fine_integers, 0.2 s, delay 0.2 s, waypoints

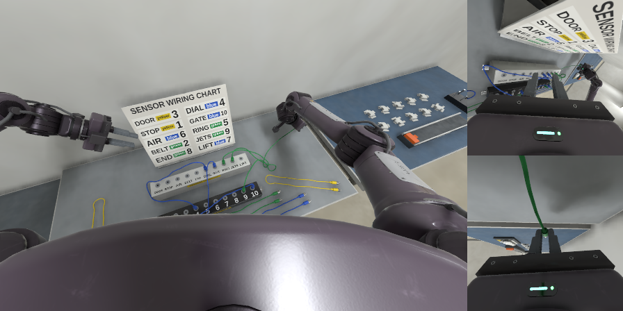R 668 -347 73, 28 -63 -72, 89 46 -5, 12. L 447 365 247, 22 -66 -72, 54 -53 65, 28. Base. Head 0 60. Camera 124 2 707, 49 0 -87, 0 -100 0
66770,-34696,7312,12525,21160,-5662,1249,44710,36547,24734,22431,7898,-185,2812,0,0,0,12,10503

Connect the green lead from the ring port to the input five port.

65325,-34229,13074,8248,24464,-6076,26,44650,36631,24719,22485,7837,-145,2812,-17,-12,-1,-8,10501
